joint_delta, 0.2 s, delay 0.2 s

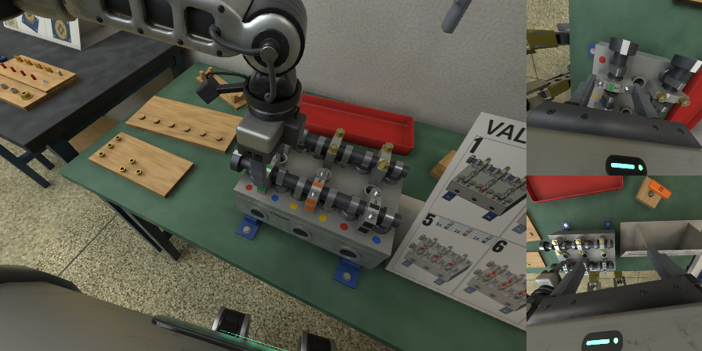R joints 128 33 -108 82 -60 98 -134, 468 -178 359, 0 0 -100, 0 -100 0, 110. L joints 104 29 -104 116 -82 79 -17, 362 72 158, 1 1 -100, 98 -20 1, 63. Torso joints 387. Base. Head 14 53. Camera 112 18 471, 58 15 -80, 25 -97 0

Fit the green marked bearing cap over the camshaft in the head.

L501496499498502504501511 B500500500
